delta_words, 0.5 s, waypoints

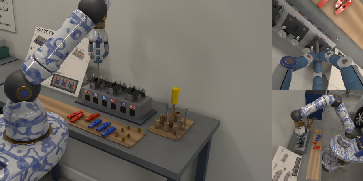R -153 510 1396, -1 100 -1, -93 -1 37, 2, tips 0 -9 146, 8 4 146, -8 5 146. Base. Camera 737, 2 43 90, 100 -4 0

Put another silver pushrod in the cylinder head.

R down 46 tipnear 1 close 2t500510495i487493492m512493492 B500500500
